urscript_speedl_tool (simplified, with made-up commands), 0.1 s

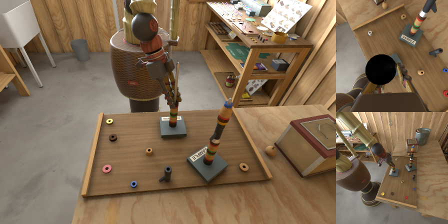R 39 449 534, 37 92 -14, -35 0 -94, 31. Camera 622, 3 69 72, 100 -4 0

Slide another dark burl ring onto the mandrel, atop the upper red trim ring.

speedl(in_tool([-0.002, 0.004, 0.003, 0.00, 0.00, 0.00]), a=5)
rq_move(174)
